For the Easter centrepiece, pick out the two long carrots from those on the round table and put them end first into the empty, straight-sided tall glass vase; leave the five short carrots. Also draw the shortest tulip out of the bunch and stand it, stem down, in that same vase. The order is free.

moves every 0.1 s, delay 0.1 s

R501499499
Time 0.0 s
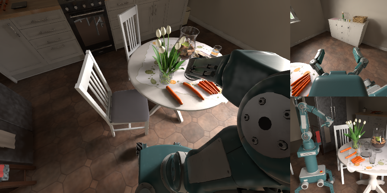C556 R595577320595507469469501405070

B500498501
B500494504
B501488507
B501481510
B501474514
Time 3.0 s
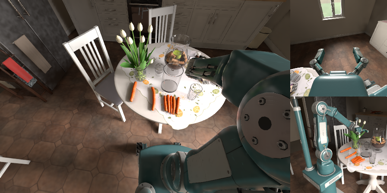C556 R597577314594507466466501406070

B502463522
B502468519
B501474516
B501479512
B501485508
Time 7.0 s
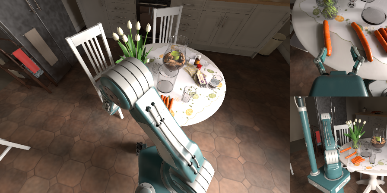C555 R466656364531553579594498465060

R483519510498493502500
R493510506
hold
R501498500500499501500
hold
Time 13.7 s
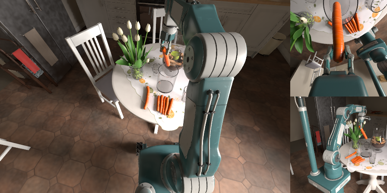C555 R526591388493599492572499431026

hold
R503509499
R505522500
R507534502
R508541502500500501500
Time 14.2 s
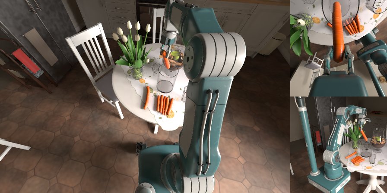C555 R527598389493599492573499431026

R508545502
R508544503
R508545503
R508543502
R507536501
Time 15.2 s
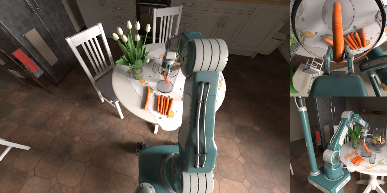C555 R533637392492599491573500431026

R501503499
hold
hold
R501498499
hold
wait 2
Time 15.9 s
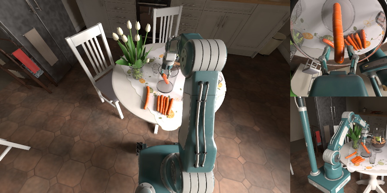C555 R534639392492599491573500431043

R501489499
R501478500
R501467500501501499500
R498463498501501498514
R487472490504500494500
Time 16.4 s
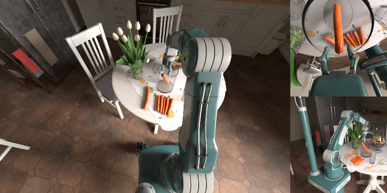C555 R534631392493599492572500431043

R477486483507500489516
R472499479510500487500
R471509480512500486500
R473514482514499487500
R474515484515497488500
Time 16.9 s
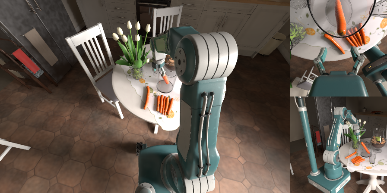C555 R520627384515598509572496430059

R475518485516495489500
R475521484516493490500
R477526482514491490500
R479530480513490490500
R484531476513490489500
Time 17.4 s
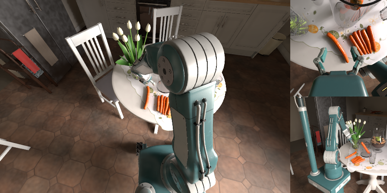C555 R501642376530587539580499440059

R489529472512490489500
R493525470512489490500
R495522468512487492500
R495518466512485495500
R495515466511485498500
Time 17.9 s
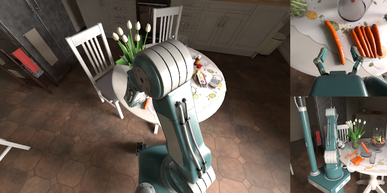C555 R495656361534571562590495456059

R496514472508487501500
R497513481505490502500
R499507491
R501501497
hold
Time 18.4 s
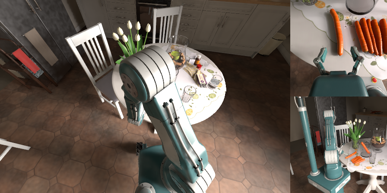C555 R493664349520561576597500475059

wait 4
R501498500
hold
hold
hold
R502505503500499500497
R504513507500499500494
R505519510
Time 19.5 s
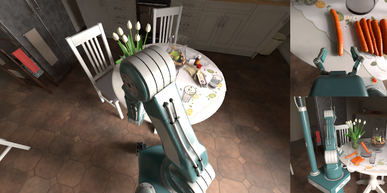C555 R493665350519561576597500476059

R505520512500500501496
R504517511
R504513509
R503509507
R502506504
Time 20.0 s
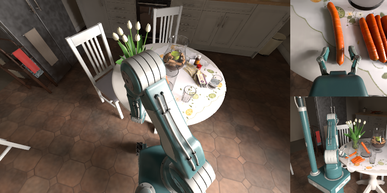C555 R495675356519562576597500476050

R501502502
R501499500500499500497
hold
R501498499500500500460
R501498499500500500460
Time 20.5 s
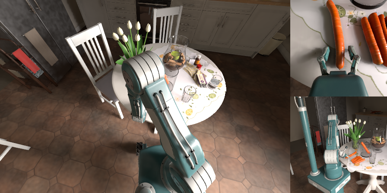C555 R496677357518562576597500477048

R501498499500500500460
hold
hold
hold
hold
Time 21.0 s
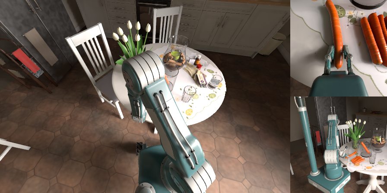C555 R496677357519562576597500476022

hold
R501493499501501500500
R501485499
R500474500501501500500
R500465500501502500500
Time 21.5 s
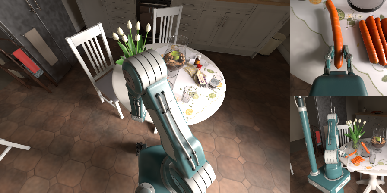C555 R496674357519561577597500476022

R499456501501504499500
R498449503501506497500
R494447506501510497500
R491449508501514498500
R489450509499516499500
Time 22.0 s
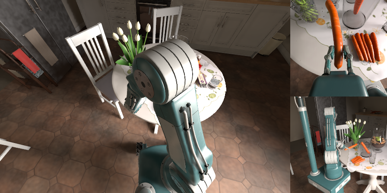C555 R494648359531560574593497463022

R490450510496517501500
R491449510494516504500
R493449510493515506500
R498449511491514508500
R502449511490513509500
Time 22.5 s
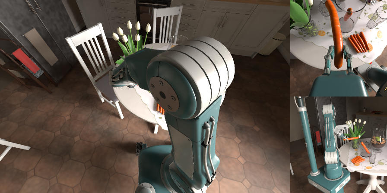C555 R489620365547569555578497437022

R508450511490512510500
R513452512489510511500
R519454513488509512500
R525457513488509513500
R531464514487509513500
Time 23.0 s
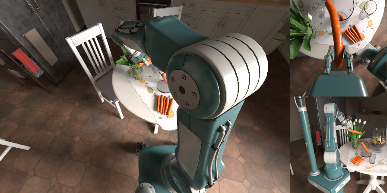C555 R495594372538588528564497423022

R536472515485509513500
R539483515484508514500
R540493514484508514500
R538502513483507513500
R536509512483505514500
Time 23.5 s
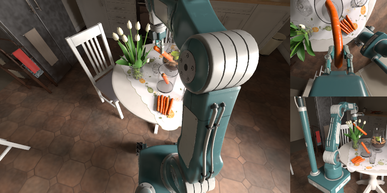C555 R515585380515599495553488416022

R533512511485504516500
R528511509487502516500
R518505507491500514500
R509499504496499511500
R504496501499499506500
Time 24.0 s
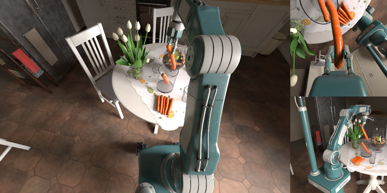C555 R534588385487595471554482418022

hold
hold
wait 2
R500499498
hold
hold
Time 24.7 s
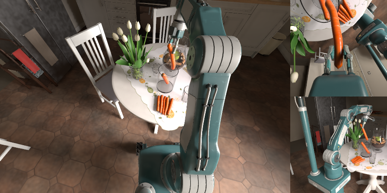C555 R534587385484594471555484418022

hold
R502510501
R503523503
R504534504
R505541505
R506545506
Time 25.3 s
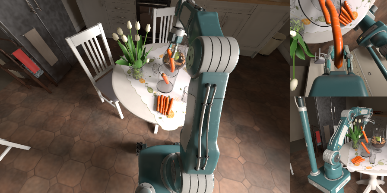C555 R535597387484594470555484418022

R506546506500500500500
R505546506
R505544506
R505537505
R504528504
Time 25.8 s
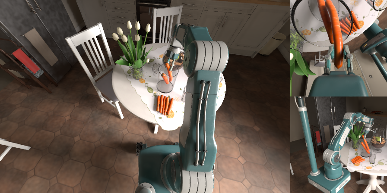C555 R538621390484594470555483418022

R503520503
R502515501
R502511500
R501507500500500500517
R501503500
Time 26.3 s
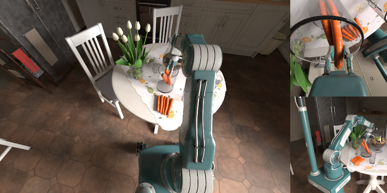C555 R539636392484594470555483418022

hold
hold
hold
hold
R501488500
R501476501
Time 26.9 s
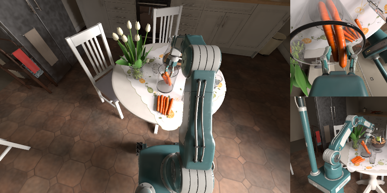C555 R539637393484594470555483418039

R501466501
R500461499498502501503
R495467494493512501500
R490477489487523500506
R489487487483528500500
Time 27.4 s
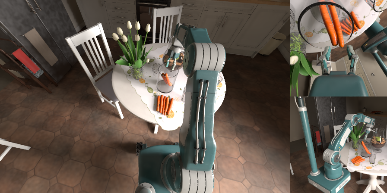C555 R539622393482593469552482417042

R491492487481529500500
R494494488481529499500
R497493489481529499500
R499493491480529499500
R501491493480529498500
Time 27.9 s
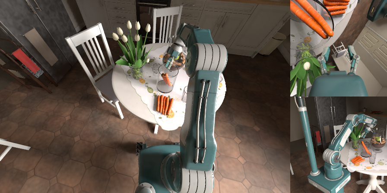C555 R534616387463581455504453412046

R504489495480529498500
R505488496480529498500
R507488499480529498500
R508487501480528498500
R510488503481529498500
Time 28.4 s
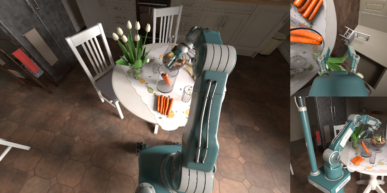C555 R535611384439565455460425447046

R510489505481529497500
R508489508481529497500
R507491511482529497500
R505494514482529497500
R502497517481530496500
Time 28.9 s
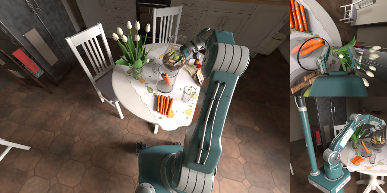C555 R540606388420555475442419511046

R497501519481530496500
R493504521482529496500
R488508522481529497500
R483511523481529497500
R478515523480528497500
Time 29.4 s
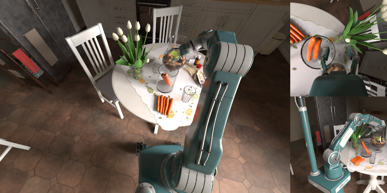C555 R538608400417556502459438567046

R475518522480528498500
R472520521479528500500
R470519519479528502500
R472517515479527503500
R476514512479526505500
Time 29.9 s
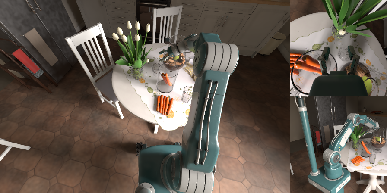C555 R524618412424562521504472596046

R484510508483521506500
R491505505489515505500
R496500502494508502500
hold
hold
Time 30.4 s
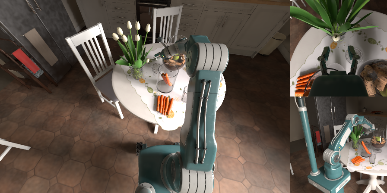C555 R516623417428563529537500593046

hold
R495502500501500500497
R489506501501500500493
R484509502
R483510503
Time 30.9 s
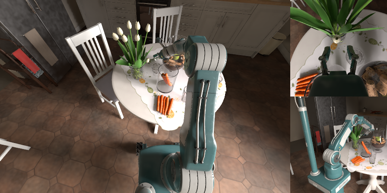C555 R513625417428563529537500593040

R485510503
R489509503500500500496
R492506502
R494503501
R497500501
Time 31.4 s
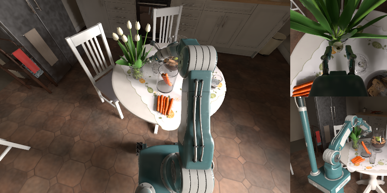C555 R506630419428563529537500593035

R500499500
hold
hold
hold
hold
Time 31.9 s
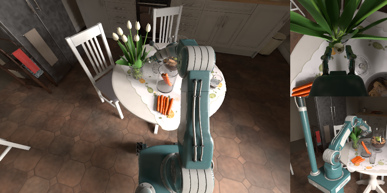C555 R505631420428563529537500593035

hold
R501497499
hold
hold
hold
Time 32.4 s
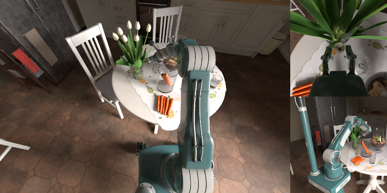C555 R505631420428563529537500593035

R502499500500494498500
R503500501499488496500
R503501500499491497500
R501500499
hold
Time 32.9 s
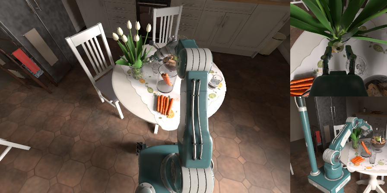C555 R506631420428566521527499596035

hold
R501498499500500500486
hold
hold
hold
